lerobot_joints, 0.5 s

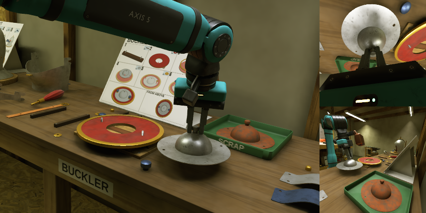R joints -3 -14 115 12 66 -45, 557 66 100, 21 20 -96, -70 72 0, 17. Camera 58 -403 342, 61 74 -28, 79 -61 7
{"j1.pos": -2.7, "j2.pos": -14.0, "j3.pos": 115.3, "j4.pos": 12.2, "j5.pos": 66.0, "j6.pos": -45.4, "grip.pos": 16}

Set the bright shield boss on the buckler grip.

{"j1.pos": -25.2, "j2.pos": -16.4, "j3.pos": 112.9, "j4.pos": -3.8, "j5.pos": 65.6, "j6.pos": 11.8, "grip.pos": 0}
